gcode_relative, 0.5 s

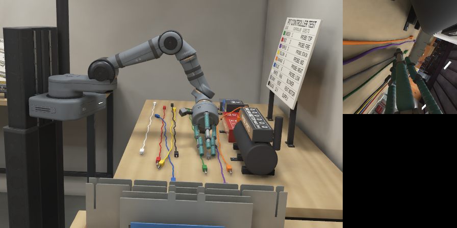R 682 -89 885, 32 -81 -50, 90 9 43, 31. Base. Camera 1033 -1457 1347, -33 92 -23, 94 34 3

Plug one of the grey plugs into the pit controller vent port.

G91 G1 X0.0 Y0.0 Z0.0 A0.0 B0.0 C0.0 S0.4
